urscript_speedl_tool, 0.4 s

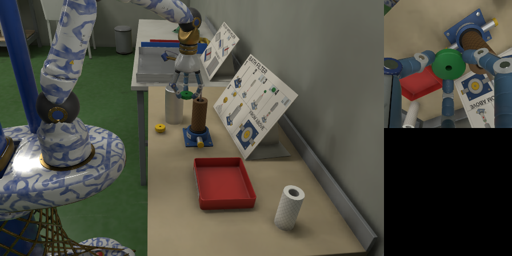R 8 467 966, 1 100 0, 84 -1 55, 43, tips 0 -28 146, 26 15 146, -26 15 146. Base. Camera 691, 3 54 84, 100 -6 0

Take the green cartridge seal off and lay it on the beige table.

speedl(in_tool([-0.015, -0.113, 0.252, 0.00, 0.01, 0.06]), a=5)
rq_move(205)
set_thumb([0.000, 0.000, 0.000])
set_index([0.000, 0.000, 0.000])
set_middle([0.000, 0.000, 0.000])
set_base([0.000, 0.000, 0.000])
